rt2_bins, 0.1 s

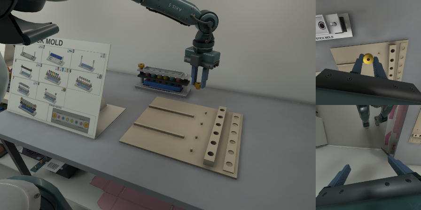R 317 -153 492, 0 0 -100, 0 100 0, 110. L 341 603 113, 0 0 -100, 78 -62 0, 28. Base. Camera 246 -42 425, -7 84 -54, 100 8 0

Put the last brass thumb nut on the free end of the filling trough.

0 128 128 128 128 128 128 0 124 142 131 128 128 115 215 128 128 128
